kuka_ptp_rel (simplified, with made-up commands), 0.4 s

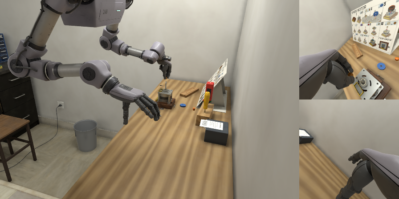R joints -40 8 138 0 -40 0, 322 -291 287, 35 -8 -93, 93 13 34, 96, tips 15 -12 123, 26 105 124, 5 106 125, -16 106 122, -40 102 103. L joints -35 20 120 -21 -82 90, 235 443 199, 1 0 -100, -26 -97 0, 9, tips 15 -34 124, 21 -57 125, 5 -58 126, -12 -42 57, -27 -39 52. Torso joints 698. Base. Camera 544 -918 658, -27 87 -41, 95 31 3

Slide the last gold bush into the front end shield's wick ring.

L: PTP_REL {A1 1.27, A2 -3.21, A3 -1.78, A4 -3.14, A5 1.37, A6 -1.43}
L: GRIP(0.0)
